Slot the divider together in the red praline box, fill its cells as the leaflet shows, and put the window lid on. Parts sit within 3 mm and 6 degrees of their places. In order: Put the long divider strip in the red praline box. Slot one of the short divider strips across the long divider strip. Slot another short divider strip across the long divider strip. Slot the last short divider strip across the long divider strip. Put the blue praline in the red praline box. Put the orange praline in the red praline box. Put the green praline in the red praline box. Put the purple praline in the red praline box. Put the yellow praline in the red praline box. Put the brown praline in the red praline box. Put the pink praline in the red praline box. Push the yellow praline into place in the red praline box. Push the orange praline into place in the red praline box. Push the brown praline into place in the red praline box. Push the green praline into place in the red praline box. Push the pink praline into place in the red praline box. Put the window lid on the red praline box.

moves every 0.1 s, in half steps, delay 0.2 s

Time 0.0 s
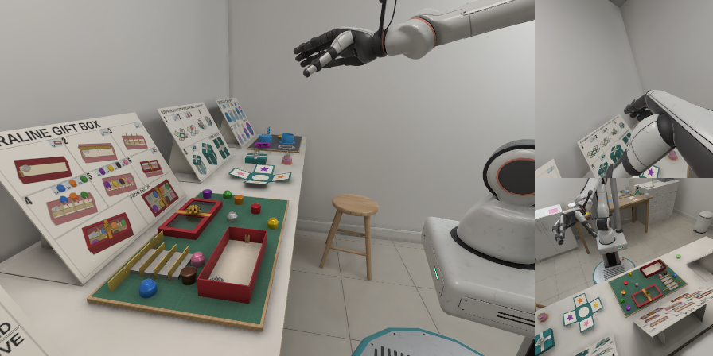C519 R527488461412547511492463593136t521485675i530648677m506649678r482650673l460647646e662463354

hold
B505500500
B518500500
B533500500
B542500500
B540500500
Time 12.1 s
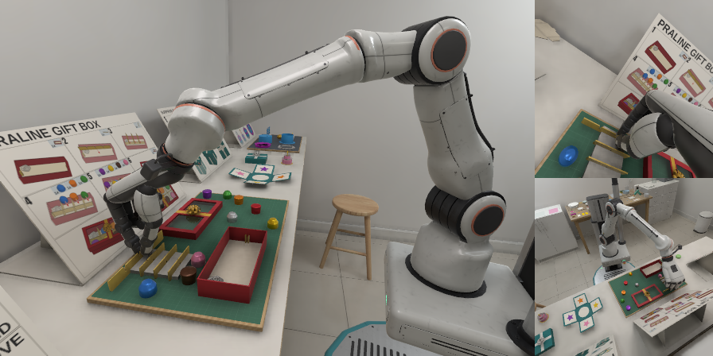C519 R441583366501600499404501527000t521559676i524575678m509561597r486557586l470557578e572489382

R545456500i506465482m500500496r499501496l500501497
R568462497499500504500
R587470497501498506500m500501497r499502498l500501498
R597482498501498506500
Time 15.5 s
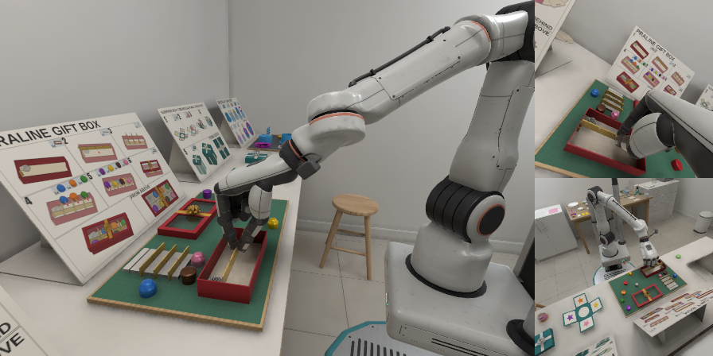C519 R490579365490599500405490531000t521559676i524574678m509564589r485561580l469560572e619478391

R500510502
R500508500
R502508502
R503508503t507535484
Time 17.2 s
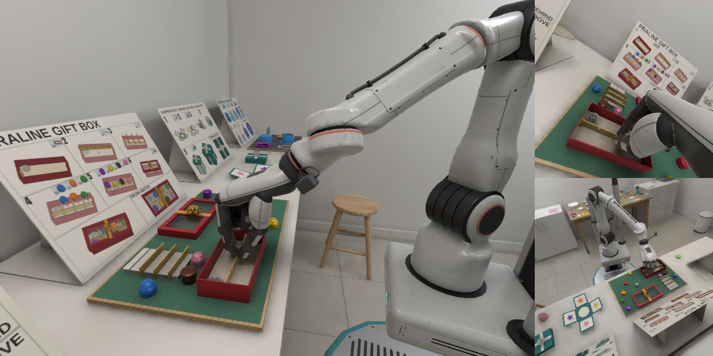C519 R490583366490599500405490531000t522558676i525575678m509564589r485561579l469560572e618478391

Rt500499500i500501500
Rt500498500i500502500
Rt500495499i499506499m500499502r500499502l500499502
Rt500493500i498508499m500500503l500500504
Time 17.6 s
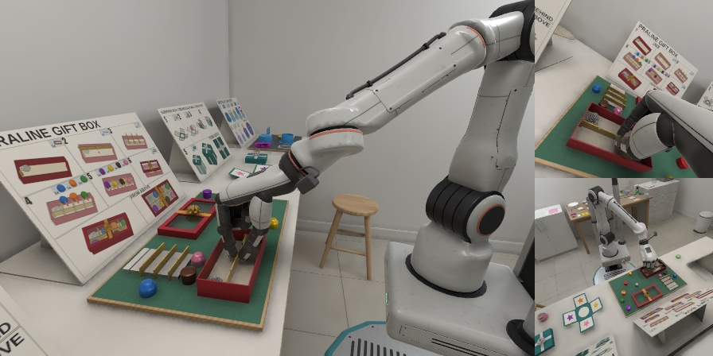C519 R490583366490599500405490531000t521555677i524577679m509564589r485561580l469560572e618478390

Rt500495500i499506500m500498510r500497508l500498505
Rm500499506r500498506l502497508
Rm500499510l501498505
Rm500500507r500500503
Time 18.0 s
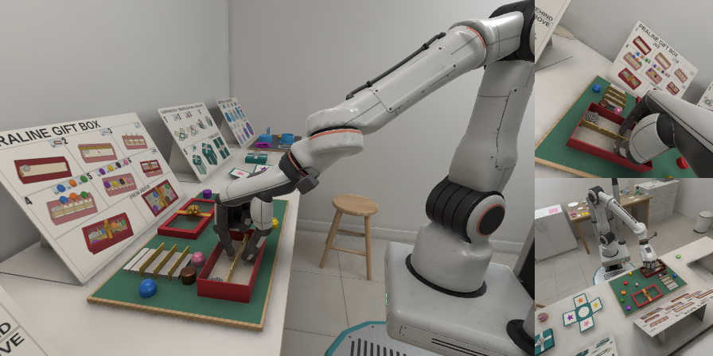C519 R490583366490599500405490531003t521549676i523584678m509562597r485558586l469557578e618478390

Rm500500507r500500503l500500502
Rl501500502
R502494500r500500503l501500502
R500480500r500500503l501500502
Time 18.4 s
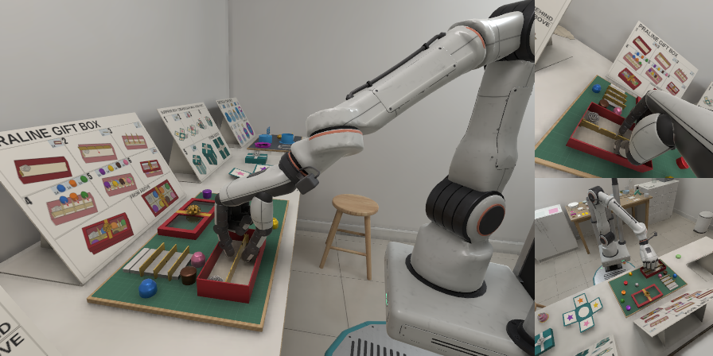C519 R490583366490599500405490531003t521549676i523584678m509562605r486558590l469556583e618478390

R496464501t500502500i500498500r500499503l501499502
R479458503500498498500t500505499i500494499m500500499r500499501l501499500
R456462502501498496500t500501500i500498500m499500500r500500501l500499500
R430478502500496492500t501506498i501494498m500500499r500500499l500500499
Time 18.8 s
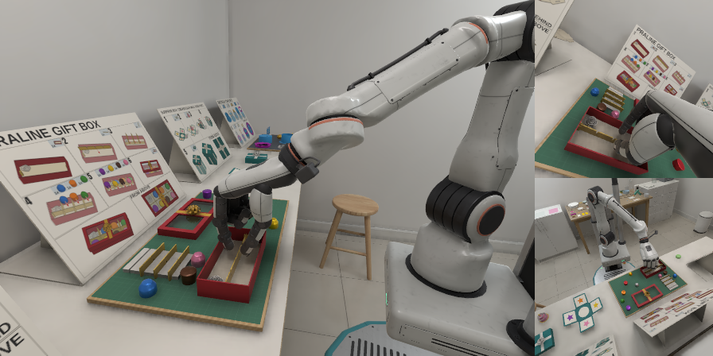C519 R488577366490599500405491530000t521551676i523582678m509562605r486557593l470556584e618478391

R413492503500496490500t500499501i500502501m500500501r500500501l500500501
R413506503500496492500i499502501
R421512503499496494500
R442514503501496496500
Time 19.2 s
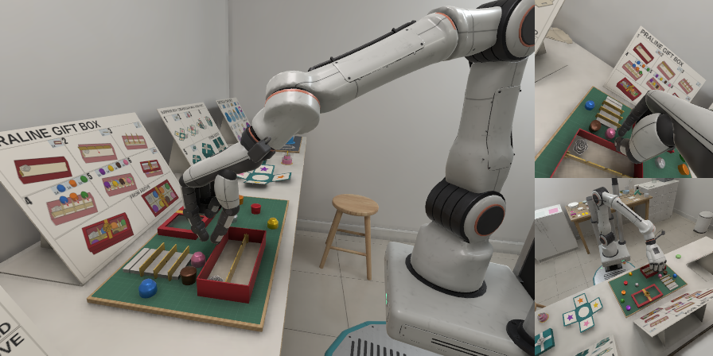C519 R469576366499600499404499527000t521552677i523581678m509562605r486557594l469555585e601479386

R463512502
R483506502500500502500
hold
hold
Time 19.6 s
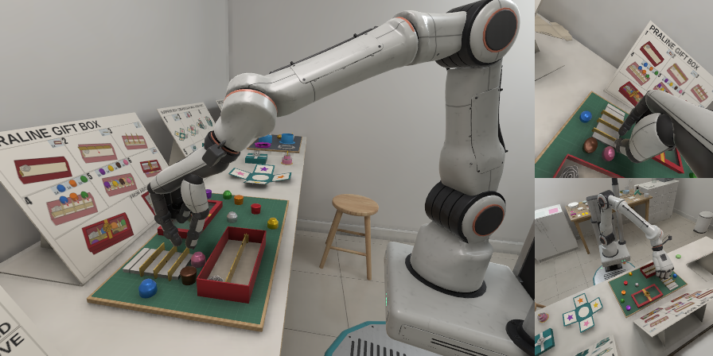C519 R462578366501600500403501526000t521551677i522582679m509562606r486557594l469555585e591482384

hold
hold
R504508499
R507518495
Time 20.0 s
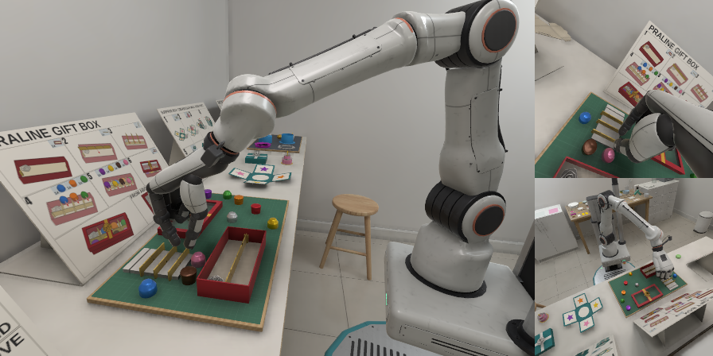C519 R462578366501600499403501526000t521551677i522582679m509562606r486557594l469555585e591481384

R505520497500498500500
R502516500
R502514500
R504514501
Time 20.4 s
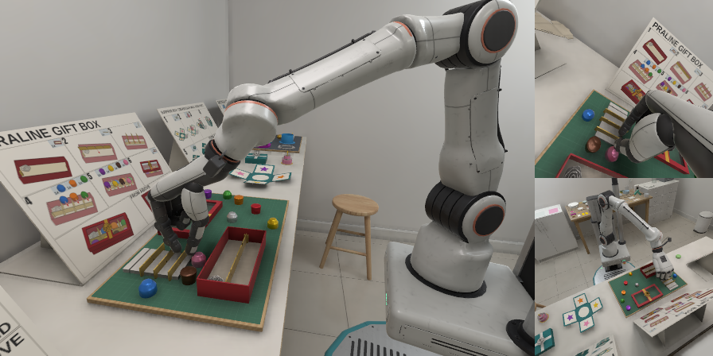C519 R462582365501600500403501525000t521551677i522582679m509562606r486557594l469555585e590482384

hold
Ri500501500
hold
Rt500504500i500497500
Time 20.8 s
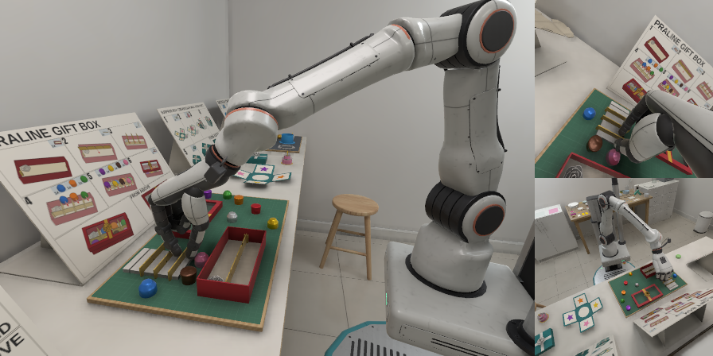C519 R462583365500600500403500525000t521551677i523581678m509562606r486557594l469555585e590482384

Rt500506500i501495500
Rt500506500i501495500
Rt500505500i501493500
R504504501t501510496i502488496m500500498r500500498l501500498
Rt502523491i504476490m500500495r500500496l501500496
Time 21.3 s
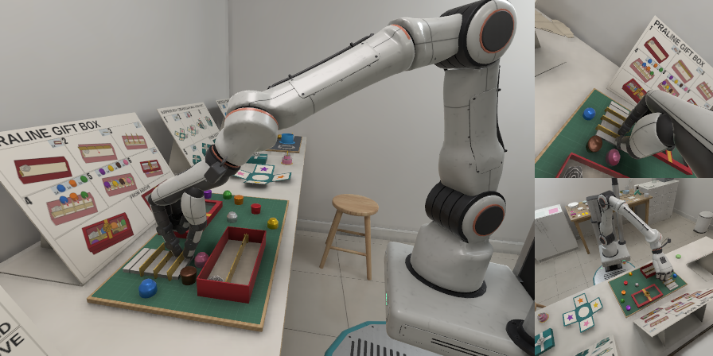C519 R462583365500600500403500525000t521557677i523577679m509562606r486557594l469555585e590482384

Rt504535484i507465482r500500496
Rt504535483i507465482m500500495r500500496l501501496
Rm500500496r500500496l501501496
R504500501t505535484m500500496r500501496
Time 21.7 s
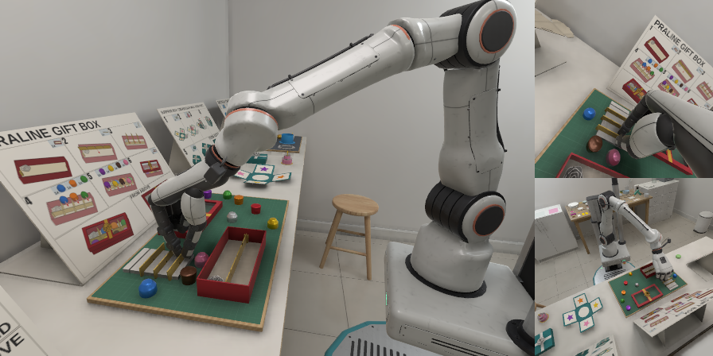C519 R462584365500600500403500525000t521559676i523575678m509562600r486557590l470556581e589482384

R506482501t505534484m500500496r500501496l500501497
R506462499500504500500m500500496r500501496l500501497
R513458497500516500500m500500496r500501496l500501497
R518470492502528500500m500500496r500501496l500501497
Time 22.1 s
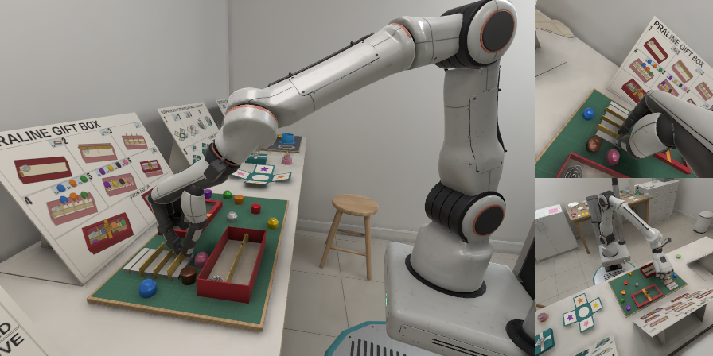C519 R463580365500600500404500526000t521559676i524575678m509562595r486557584l470557576e591481384

R521478490502536500500
R523482489504538501500m500501497r499502498l500501498
R525486489504538501500
R525486487504538501500
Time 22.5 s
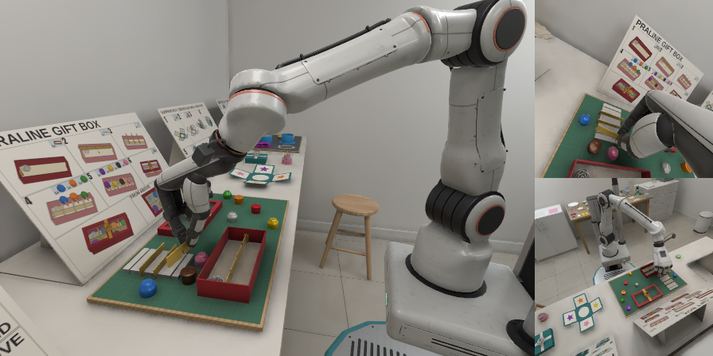C519 R467575363499600501413499550000t521559676i524575678m509563591r486559581l469559573e593481382

R525488489504538501500m500501499r500502499
R527492490504538499500
R527496488504538499500
R528498486504538499500
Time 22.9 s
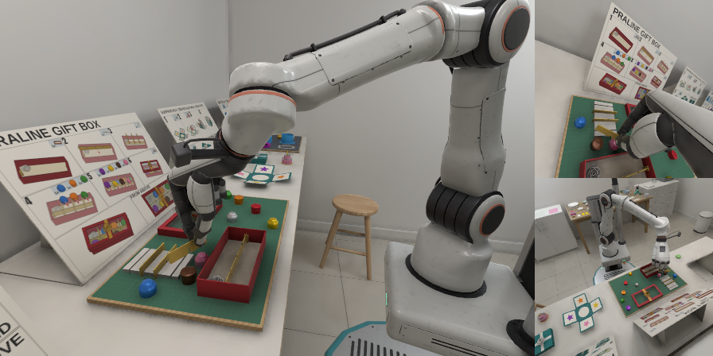C519 R473572360498600504434496575000t521559676i524575678m509564589r486561579l469559572e591482379

R527498488502538498500
R527500488502540498500
R527500488504540501500
R529502488504538499500
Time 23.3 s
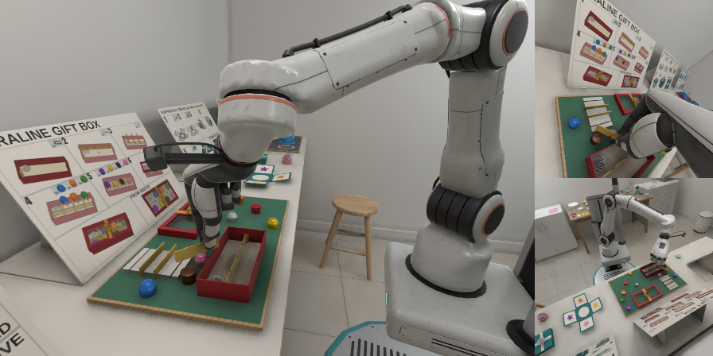C519 R478572357498600505455494589000t521559676i524575678m509564589r486561579l469559572e587484375

R530500486502538498500
R527500488502538498500
R527500488504538499500
R527502488504538501500
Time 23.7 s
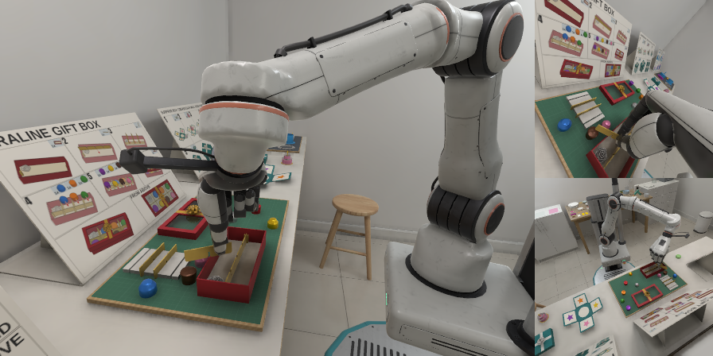C519 R484572354499600508483492598000t521559676i524575678m509564589r486561579l469559572e582487370

R527504488502538500500
R527504490502538498500
R523506491502534498500
R520508492502528498500
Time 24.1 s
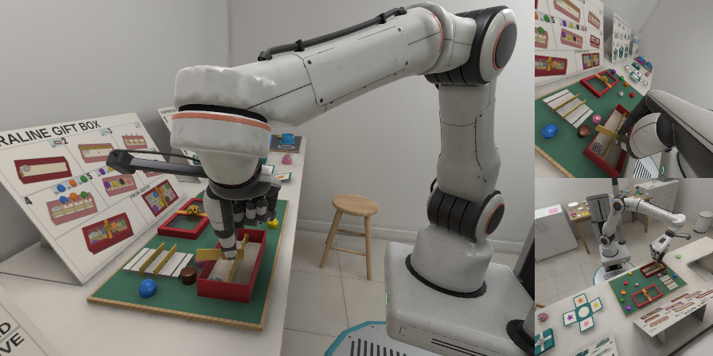C519 R490572351500599510511490599000t521559676i524575678m509564589r486561579l469559572e577490366

R513504497500518498500
hold
R502500502
hold
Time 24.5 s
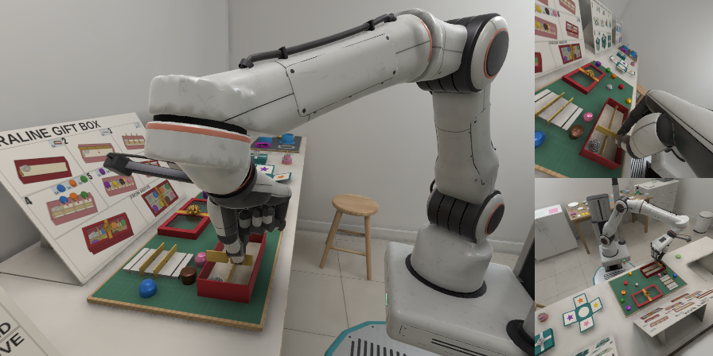C519 R493573350502599511525489596000t521559676i524575678m509564589r486561579l469559572e574492364

hold
R502502502
R503506505500500502500
R503508503
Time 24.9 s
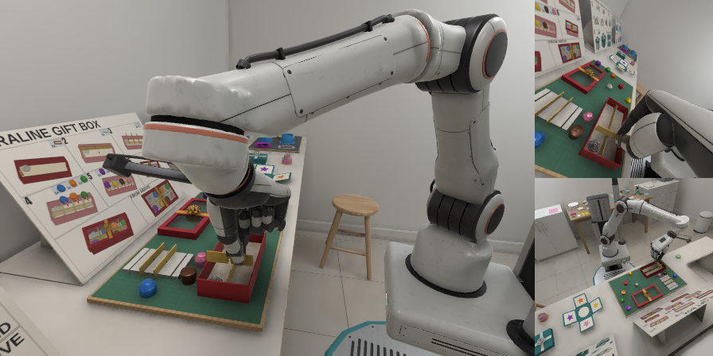C519 R493574350502599511525489596000t521559676i524575678m509564589r486561579l469559572e573492364

R503508503
R502508500
R502508500
R502508500
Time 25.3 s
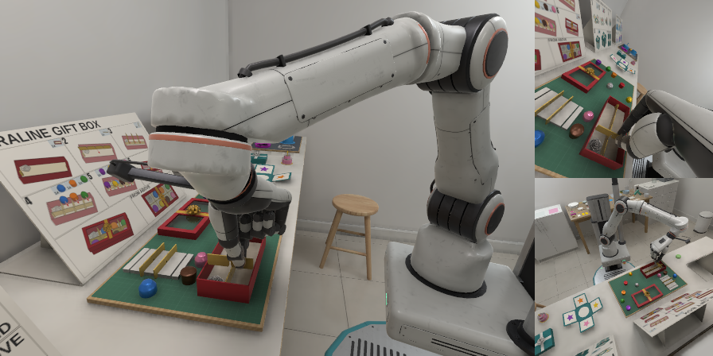C519 R493576350501599511525489596000t521559676i524575678m509564589r486561579l469559572e574492364

R502508502
R502508502
R502508502
R502508500
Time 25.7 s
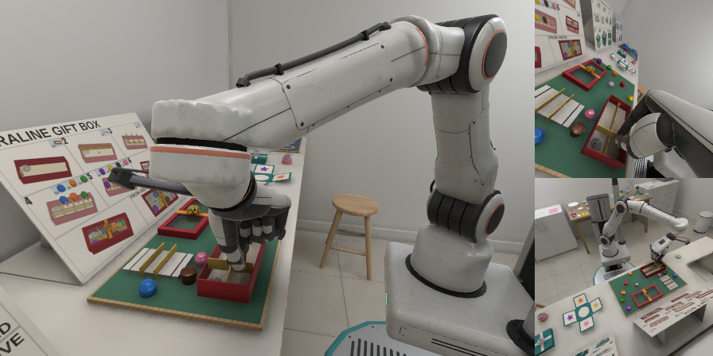C519 R493579351501599511525489596000t521559676i524575678m509564589r486561579l469559572e573493364

R502508500
R502510500
R502510502
R502508500
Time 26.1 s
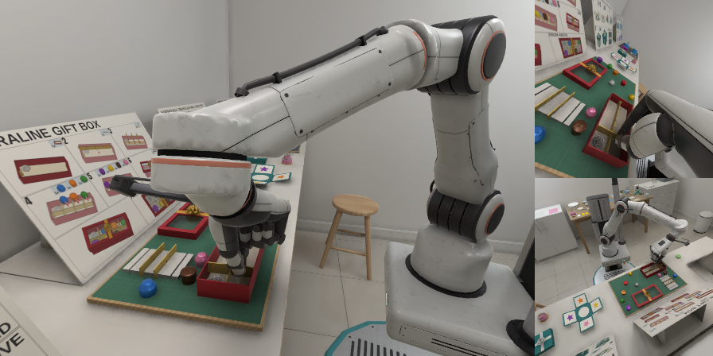C519 R493581350501599511525489596000t521559676i524575678m509564589r486561579l469559572e573493364

R502508500
R502508500
R502508502t506534484
hold
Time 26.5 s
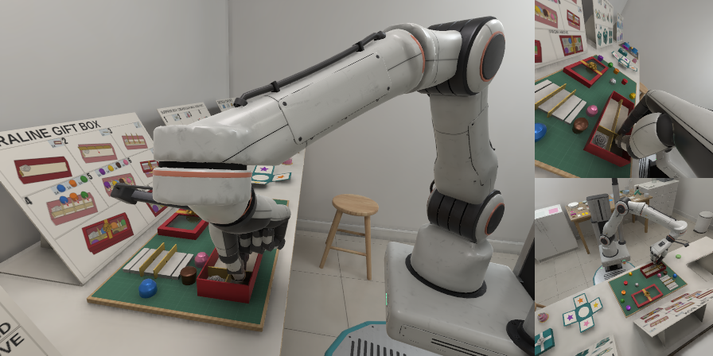C519 R493583350501599511525489596000t521559676i524575678m509564589r486561579l469559572e572493363

R502498500
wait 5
Rt505529488i506470486
R502498502t502513496i502487495
Rt500499500i500501500
hold
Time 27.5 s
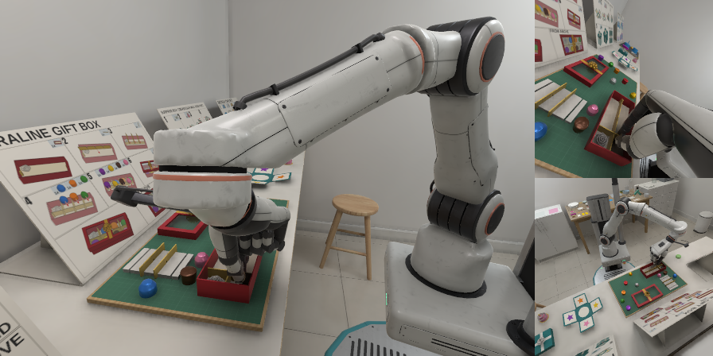C519 R493583350501599511525489596000t521558676i523575678m509564589r486561579l469559572e572493363

Rt500499500i500501500
Rt500499500i500502500
Rt501496500i500504500m500500501r500500501l500500501
Rt500493500i499507500m500501505r500499502l500499502
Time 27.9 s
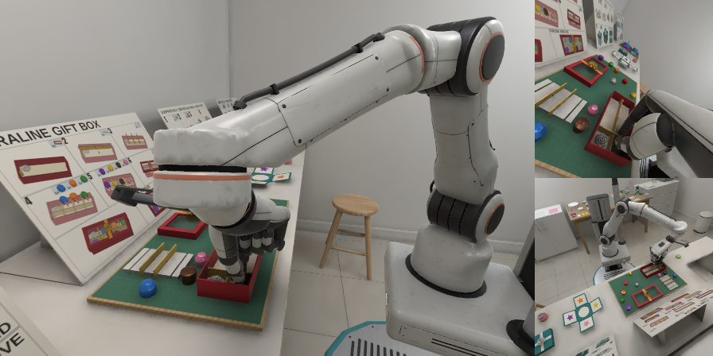C519 R493583350501599511525489596000t521556676i523578678m509564589r486561579l469559572e572493363

Rt500494500i499505500m500498509r500497508l501497507
Rm500498511r500498505l501498505
Rr500496506l502497505
Rm500500503r500497505l501498504
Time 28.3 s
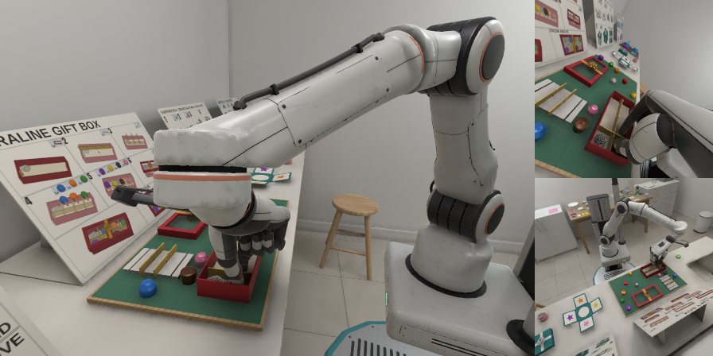C519 R493583350501599511525489596002t521550676i523584678m509562598r486558586l469556578e572493363

Rm500500503
Rr500500503l500500503
Rm500500503r500501502
R502482502r500501502l500501502
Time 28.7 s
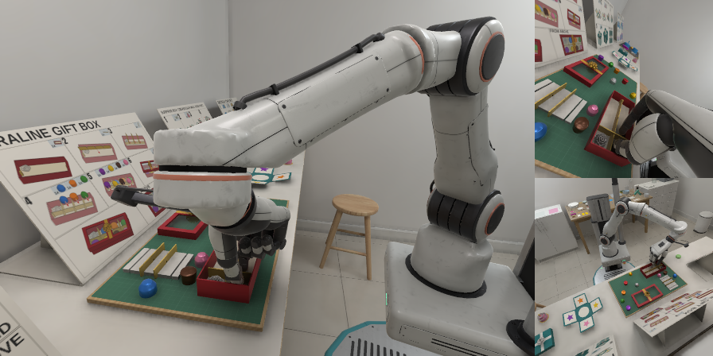C519 R493583350501599511525489596002t521550676i522584678m509562603r486555591l470554582e572493363

R499460504t500501500i500498500r500501502
R490456506498488500500t500503499i500496499
R482470508498472500500t500500501i500499500
R476480513498464500500t501503499i501496499
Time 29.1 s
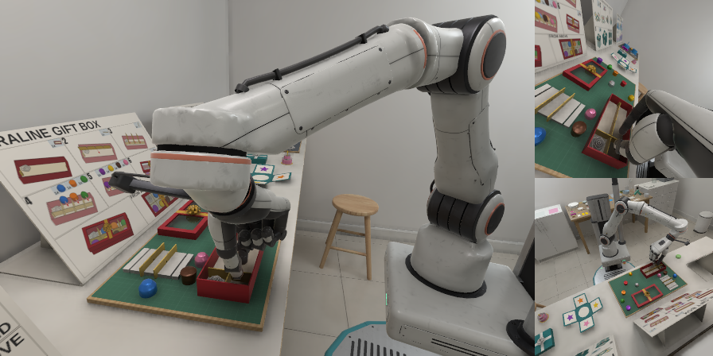C519 R492577351501599510522490597000t521551676i522582678m509562605r486557593l469555584e574492365

R475484513498462500500t501509497i502491497m500500496r500501497l501501497
R472488514498462500500t500501500i500501500m499500501r500500501l501500500
R470494516496462499500t499497501r500500501
R470498516496462499500t499495502
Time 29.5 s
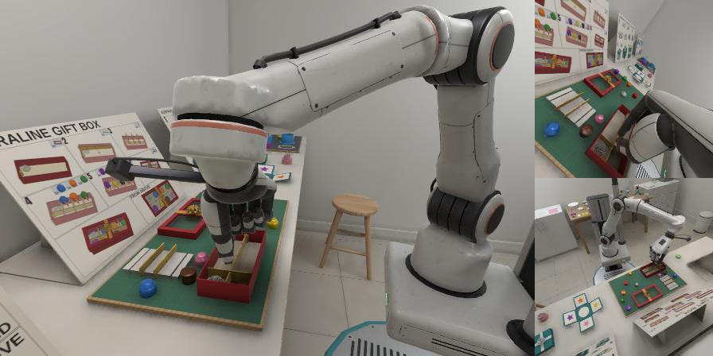C519 R486574354500600509494491599000t522556675i524576676m509562603r486557592l470556583e579489368

R470496516498460502500l500500501
R470496514498462502500
R470496516496462501500
R470498516496462501500
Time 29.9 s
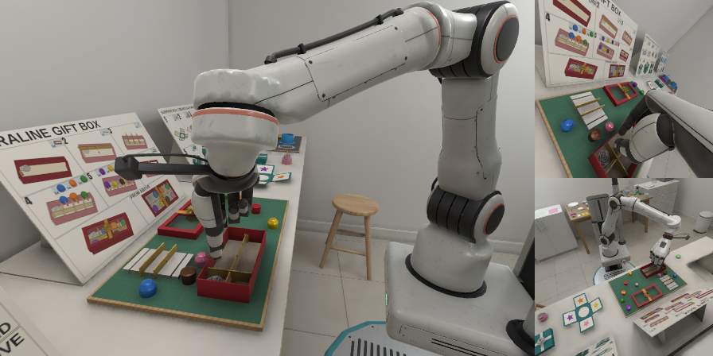C519 R478574357500600506462494592000t521551677i523581678m508562606r486557594l470555585e583486372

R470498516496462501500
R470498514498462502500
R470498516498462502500
R470500516496462501500
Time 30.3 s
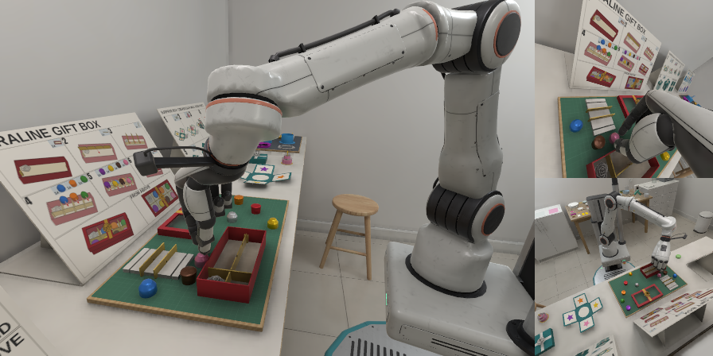C519 R471574360500600504440496580000t521551677i523581678m508562606r486557594l470555585e586484376

R470500516496462501500
R470504516496462501500
R470504516496462501500
R470506516496462501500
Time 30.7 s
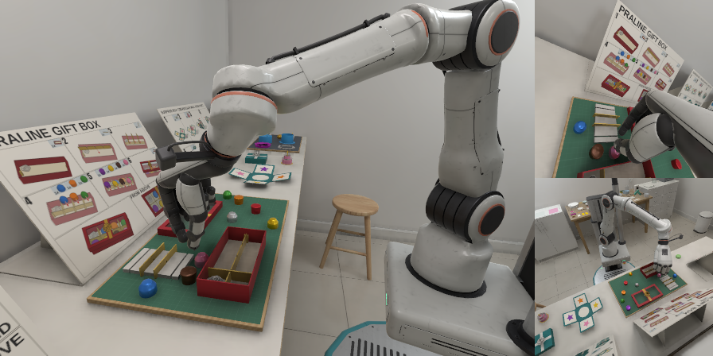C519 R464575363500600502419499559000t521551677i523581678m508562606r486557594l470555585e588483380

R472508514495462503500
R474510515495466503500
R478510514496472501500
R488504508498484502500
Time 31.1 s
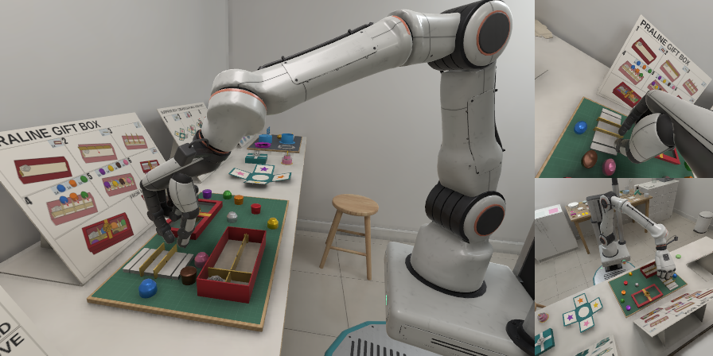C519 R458577366501600500406501534000t521551677i523581678m508562606r486557594l470555585e586483383

R497500503
hold
R503498503500500502500
hold
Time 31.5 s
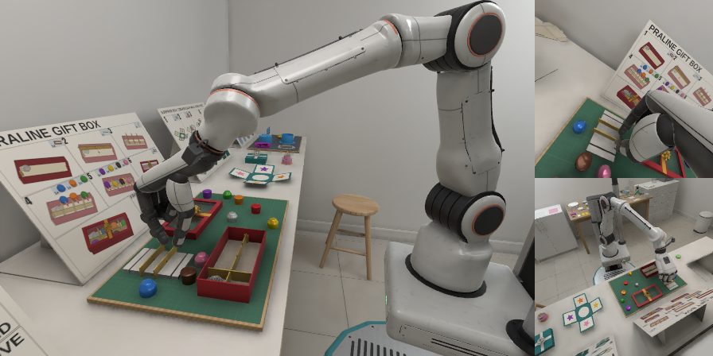C519 R456578367501600499404501527000t521551677i523581678m508562606r486557594l470555585e585483384

R502498500
R500506500500498500500
R500516500
R502518500498498500500
